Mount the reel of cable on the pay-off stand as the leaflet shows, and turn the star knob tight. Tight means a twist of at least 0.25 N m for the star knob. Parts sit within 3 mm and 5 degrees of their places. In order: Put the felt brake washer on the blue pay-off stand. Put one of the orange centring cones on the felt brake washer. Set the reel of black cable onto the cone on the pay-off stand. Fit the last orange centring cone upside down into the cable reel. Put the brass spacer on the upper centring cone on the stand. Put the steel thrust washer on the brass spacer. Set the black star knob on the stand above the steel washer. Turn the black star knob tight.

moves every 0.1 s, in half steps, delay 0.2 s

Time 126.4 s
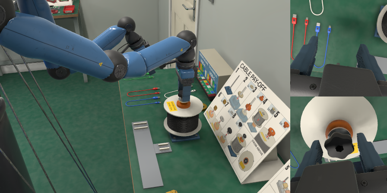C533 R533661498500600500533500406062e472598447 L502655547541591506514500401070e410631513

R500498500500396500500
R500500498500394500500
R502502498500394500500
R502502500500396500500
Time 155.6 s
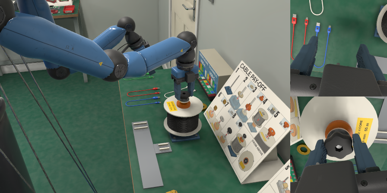C533 R534661498500600500408500460047e472598447 L502655547541591506514500401070e410631513

R500500502500530500500
R500500502500534500500
R500500500500532500500
R500500500500520500500
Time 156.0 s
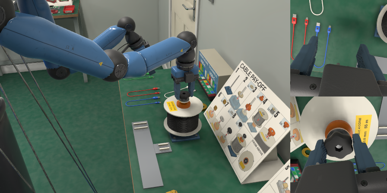C533 R533661498500600500403500477048e472598448 L502655547541591506514500401070e410631513

R500500500500508500500
hold
hold
R500500500500502500490
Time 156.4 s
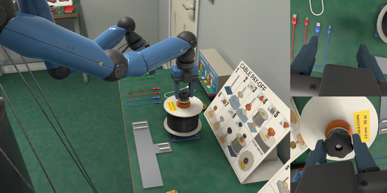C533 R533661498500600500401500485047e472598448 L502655547541591506514500401070e410631513

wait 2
R500500500500504500500
R500500498500516500500
R500498498500530500500
R500498498500536500500
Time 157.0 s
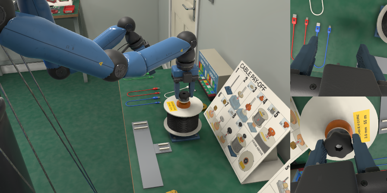C533 R533661498500600500401500488047e472598448 L502655547541591506514500401070e410631513

R500498498500534500500
R500498498500522500500
hold
hold
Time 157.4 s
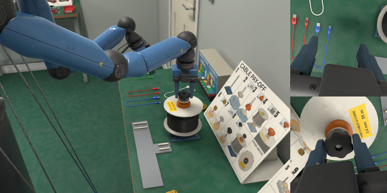C533 R534661498500600500401500511047e472598447 L502655547541591506514500401070e410631513

R498500498500516500500
R498500498500532500500
R498500500500536500500
R500500500500534500500
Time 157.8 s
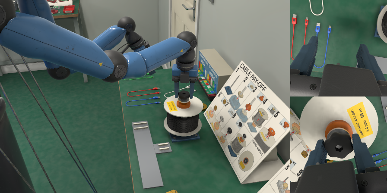C533 R533661498500600501402500520047e472599447 L502655547541591506514500401070e410631513

R500500500500522500500
hold
hold
R500500500500502500515
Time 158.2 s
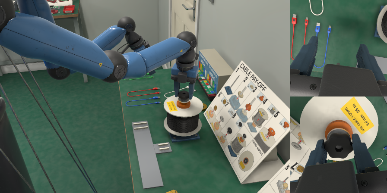C533 R533661498500600501407500538046e472598447 L502655547541591506514500401070e410631513

R500500500500502500514
hold
hold
hold
hold
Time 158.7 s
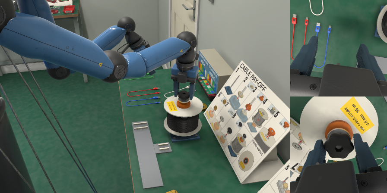C533 R533661498500600501408500538061e472598447 L502655547541591506514500401070e410631513

R500500500500496500500
R500500500500478500500
R500500500500456500500
R500500500500430500500
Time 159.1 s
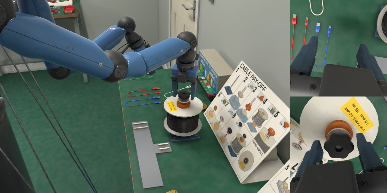C533 R534661498500600501406500535060e472598447 L502655547541591506514500401070e410631513

R498500500500412500500
R498500500500422500500
R500498500500442500500
R500498500500468500500
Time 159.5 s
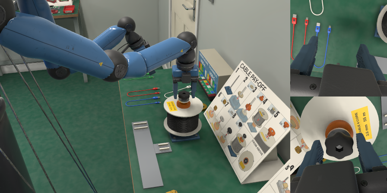C533 R534662498500600501402500481060e472598447 L502655547541591506514500401070e410631513

hold
hold
R500500498500500500460
R500500498500500500460
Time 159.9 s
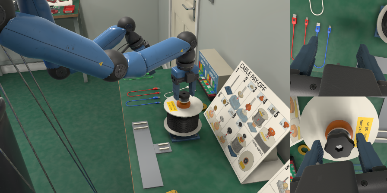C533 R534661498500600500408500462060e472598447 L502655547541591506514500401070e410631513

R500500500500500500460
hold
hold
R500498500500500500460
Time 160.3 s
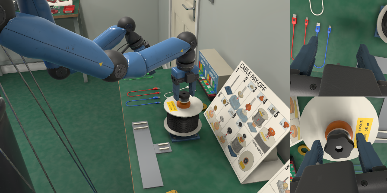C533 R534662498500600500408500462055e472598447 L502655547541591506514500401070e410631513

R500498500500500500490
R500498500500500500490
R500498500500500500490
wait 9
R500496500
hold
hold
R500496500500524500500
R500496500500546500500
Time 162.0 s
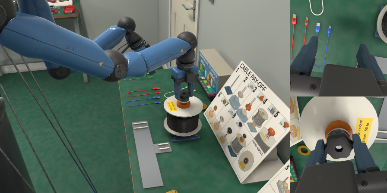C533 R533662498499600500408500462047e472598447 L502655547541591506514500401070e410631513

R500498500500556500500
R500498500500554500500
R500498500500534500500
R500498500500514500500
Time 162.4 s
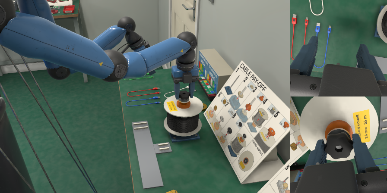C533 R533662498500600500400500497047e472598447 L502655547541591506514500401070e410631513

hold
hold
R500498500500514500500
R500498500500524500500
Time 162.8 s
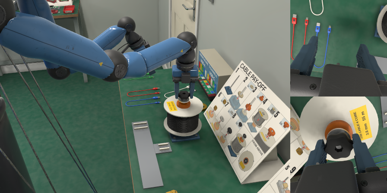C533 R533662498500600501400500502047e472598447 L502655547541591506514500401070e410631513

R500498500500528500500
R500498500500526500500
R500498500500518500500
hold
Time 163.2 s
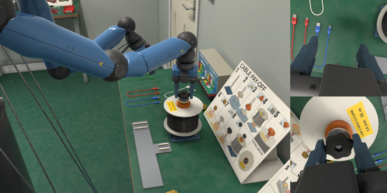C533 R533661498500600501402500520047e472598447 L502655547541591506514500401070e410631513

hold
R500498500500512500500
R500498498500522500500
R500498498500526500500
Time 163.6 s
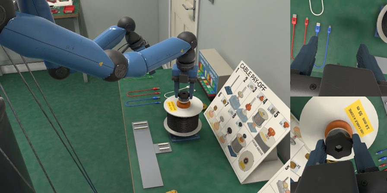C533 R533661498500600501403499526046e472598447 L502655547541591506514500401070e410631513

R500498498500526500500
R500498498500518500500
hold
hold
